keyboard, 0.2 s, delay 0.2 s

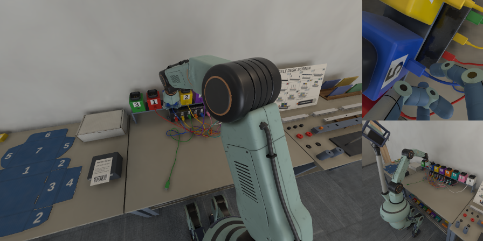R -59 497 561, -5 94 34, 16 34 -93, 29, tips 0 28 102, 17 10 144, -16 11 143. Base. Camera 644, 0 75 66, 100 0 0

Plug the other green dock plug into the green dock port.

> x3 middle 0 -1 0
